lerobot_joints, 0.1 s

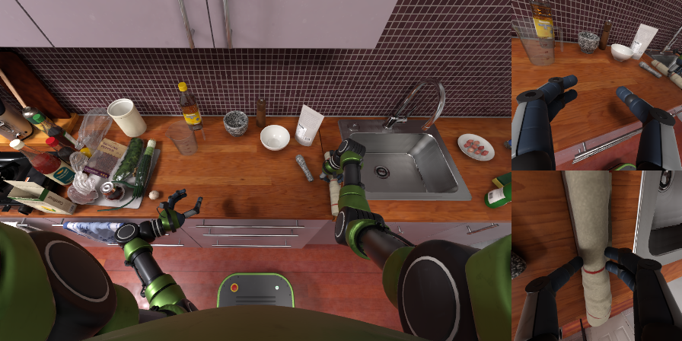R joints 15 23 57 20 -85 72, 574 -365 917, 1 -34 -94, 0 -94 34, 29, tips 0 -28 145, 12 19 146, -12 19 147. L joints 45 -17 95 77 -107 3, 431 246 1046, 86 -40 -31, -38 -92 13, 56, tips 0 37 145, 12 -36 147, -12 -36 146. Torso joints 840. Base. Head 0 60. Camera 100 0 1828, 50 0 -87, 0 -100 0
{"right_j1.pos": 15.4, "right_j2.pos": 22.5, "right_j3.pos": 57.2, "right_j4.pos": 19.6, "right_j5.pos": -85.1, "right_j6.pos": 71.8, "right_grip.pos": 23, "right_thumb_x.pos": 0.0, "right_thumb_y.pos": -27.6, "right_thumb_z.pos": 145.2, "right_index_x.pos": 11.5, "right_index_y.pos": 18.9, "right_index_z.pos": 146.4, "right_middle_x.pos": -11.5, "right_middle_y.pos": 19.0, "right_middle_z.pos": 146.7, "left_j1.pos": 44.6, "left_j2.pos": -16.6, "left_j3.pos": 95.1, "left_j4.pos": 77.0, "left_j5.pos": -107.1, "left_j6.pos": 2.6, "left_grip.pos": 45, "left_thumb_x.pos": 0.0, "left_thumb_y.pos": 37.5, "left_thumb_z.pos": 145.2, "left_index_x.pos": 11.5, "left_index_y.pos": -35.7, "left_index_z.pos": 146.6, "left_middle_x.pos": -11.5, "left_middle_y.pos": -36.1, "left_middle_z.pos": 146.2, "t1.pos": 839.6, "forward.pos": 0.0, "left.pos": 0.0, "turn_left.pos": 0.0, "pan.pos": 0.0, "tilt.pos": 60.1}

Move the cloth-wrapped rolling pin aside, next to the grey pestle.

{"right_j1.pos": 15.4, "right_j2.pos": 22.6, "right_j3.pos": 57.1, "right_j4.pos": 19.6, "right_j5.pos": -85.1, "right_j6.pos": 71.8, "right_grip.pos": 12, "right_thumb_x.pos": 0.0, "right_thumb_y.pos": -13.6, "right_thumb_z.pos": 141.2, "right_index_x.pos": 11.5, "right_index_y.pos": 9.9, "right_index_z.pos": 143.4, "right_middle_x.pos": -11.5, "right_middle_y.pos": 9.9, "right_middle_z.pos": 143.7, "left_j1.pos": 44.6, "left_j2.pos": -16.6, "left_j3.pos": 95.1, "left_j4.pos": 77.0, "left_j5.pos": -107.1, "left_j6.pos": 2.6, "left_grip.pos": 45, "left_thumb_x.pos": 0.0, "left_thumb_y.pos": 38.0, "left_thumb_z.pos": 145.2, "left_index_x.pos": 11.5, "left_index_y.pos": -36.3, "left_index_z.pos": 146.7, "left_middle_x.pos": -11.5, "left_middle_y.pos": -36.4, "left_middle_z.pos": 146.3, "t1.pos": 839.6, "forward.pos": 0.0, "left.pos": 0.0, "turn_left.pos": 0.0, "pan.pos": 0.0, "tilt.pos": 60.1}
